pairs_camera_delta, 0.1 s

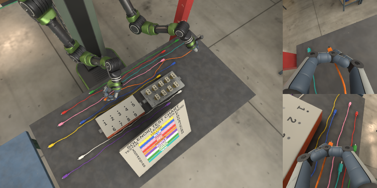R -219 24 1151, -53 67 51, -82 -57 -9, 0, tips 0 -12 146, 12 -21 98, -12 8 143. L 392 -346 1296, 57 -8 82, 25 96 -8, 0, tips 0 15 146, 12 22 98, -12 -5 142. Base. Camera 1979, 1 -38 -93

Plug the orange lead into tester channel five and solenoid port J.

R: position x=+28 y=-5 z=-32 rotation rx=+7.5 ry=+8.2 rz=-5.1 grip=+1 thumb thumb_x=+0 thumb_y=+12 thumb_z=-5 index index_x=+0 index_y=+0 index_z=+1 middle middle_x=+0 middle_y=-15 middle_z=-8 | L: position x=-28 y=+33 z=-48 rotation rx=-7.5 ry=-8.4 rz=+4.9 thumb thumb_x=+0 thumb_y=-11 thumb_z=-4 index index_x=+0 index_y=+0 index_z=-1 middle middle_x=+0 middle_y=+15 middle_z=-8 | base forward=+0 left=+0 turn_left=+0.0
